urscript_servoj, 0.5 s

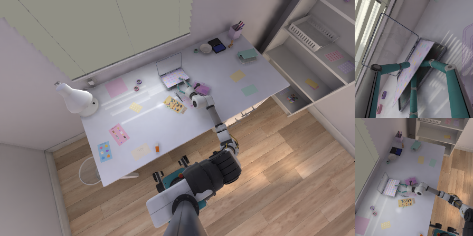R joints 8 30 8 91 -138 24 -14, 731 -392 28, 96 -1 -30, -30 0 -96, 24, tips 0 -17 200, 18 9 200, -15 8 199. Torso joints 272. Base. Head -29 69. Camera 115 -33 1030, 32 -17 -93, -48 -88 0
servoj([0.1396, 0.5193, 0.1340, 1.5883, -2.4112, 0.4247, -0.2382])
rq_move(221)
set_thumb([0.000, -0.017, 0.200])
set_index([0.018, 0.009, 0.200])
set_middle([-0.015, 0.008, 0.199])
set_torso([0.272])
set_base([0.000, 0.000, 0.0000])
set_head([-0.5001, 1.1999])

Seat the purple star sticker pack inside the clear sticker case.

servoj([0.1283, 0.5246, 0.1951, 1.6980, -2.4750, 0.6781, -0.1613])
rq_move(219)
set_thumb([0.000, -0.018, 0.200])
set_index([0.017, 0.014, 0.199])
set_middle([-0.014, 0.008, 0.199])
